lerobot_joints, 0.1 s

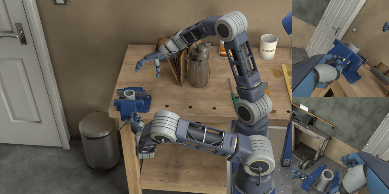R joints 43 19 4 111 77 46 -87, 677 -324 1138, 26 40 -88, 96 -7 26, 81, tips 13 -11 103, 18 89 104, 3 90 105, -11 90 102. L joints 4 63 25 102 110 56 -85, 689 -198 959, -33 -93 -13, -94 33 4, 0, tips 28 -66 80, 27 -97 100, 4 -34 54, -8 -32 49. Torso joints 577. Camera 385 1241 2328, 15 -75 -64, -99 -14 -6
{"right_j1.pos": 43.2, "right_j2.pos": 18.8, "right_j3.pos": 4.2, "right_j4.pos": 110.8, "right_j5.pos": 77.5, "right_j6.pos": 46.2, "right_j7.pos": -86.5, "right_grip.pos": 100, "right_thumb_x.pos": 12.7, "right_thumb_y.pos": -10.7, "right_thumb_z.pos": 102.8, "right_index_x.pos": 17.8, "right_index_y.pos": 89.4, "right_index_z.pos": 104.1, "right_middle_x.pos": 3.1, "right_middle_y.pos": 89.6, "right_middle_z.pos": 105.4, "right_ring_x.pos": -10.9, "right_ring_y.pos": 89.7, "right_ring_z.pos": 102.4, "left_j1.pos": 4.1, "left_j2.pos": 63.4, "left_j3.pos": 25.3, "left_j4.pos": 102.0, "left_j5.pos": 109.5, "left_j6.pos": 55.7, "left_j7.pos": -85.1, "left_grip.pos": 0, "left_thumb_x.pos": 27.8, "left_thumb_y.pos": -65.5, "left_thumb_z.pos": 79.7, "left_index_x.pos": 27.4, "left_index_y.pos": -96.8, "left_index_z.pos": 99.9, "left_middle_x.pos": 4.4, "left_middle_y.pos": -34.2, "left_middle_z.pos": 53.6, "left_ring_x.pos": -8.2, "left_ring_y.pos": -32.1, "left_ring_z.pos": 49.1, "t1.pos": 577.3}

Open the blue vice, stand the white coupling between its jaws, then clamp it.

{"right_j1.pos": 43.2, "right_j2.pos": 18.8, "right_j3.pos": 4.2, "right_j4.pos": 110.8, "right_j5.pos": 77.5, "right_j6.pos": 46.2, "right_j7.pos": -86.5, "right_grip.pos": 100, "right_thumb_x.pos": 12.7, "right_thumb_y.pos": -10.7, "right_thumb_z.pos": 102.8, "right_index_x.pos": 17.8, "right_index_y.pos": 89.4, "right_index_z.pos": 104.4, "right_middle_x.pos": 3.1, "right_middle_y.pos": 89.8, "right_middle_z.pos": 105.3, "right_ring_x.pos": -10.9, "right_ring_y.pos": 89.6, "right_ring_z.pos": 102.4, "left_j1.pos": 4.0, "left_j2.pos": 63.8, "left_j3.pos": 25.3, "left_j4.pos": 102.5, "left_j5.pos": 109.8, "left_j6.pos": 55.9, "left_j7.pos": -85.9, "left_grip.pos": 0, "left_thumb_x.pos": 27.9, "left_thumb_y.pos": -66.2, "left_thumb_z.pos": 80.2, "left_index_x.pos": 26.4, "left_index_y.pos": -88.8, "left_index_z.pos": 102.9, "left_middle_x.pos": 4.4, "left_middle_y.pos": -34.2, "left_middle_z.pos": 53.5, "left_ring_x.pos": -8.2, "left_ring_y.pos": -32.1, "left_ring_z.pos": 49.1, "t1.pos": 577.2}
